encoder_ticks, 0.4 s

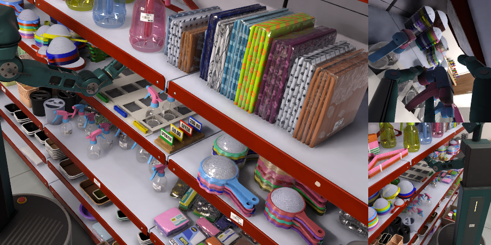R joints -49 59 68 -34 -75 107, 651 361 502, 85 -47 -24, -31 -82 48, 66, tips 0 -25 152, 63 37 152, -22 13 154. Torso joints 527. Base. Camera 940 -1126 1315, -14 82 -56, 96 25 12
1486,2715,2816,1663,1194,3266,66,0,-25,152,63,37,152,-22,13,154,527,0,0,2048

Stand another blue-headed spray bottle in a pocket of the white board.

1506,2720,2788,1681,1228,3261,51,0,-21,151,64,36,152,-16,9,152,527,0,0,2048
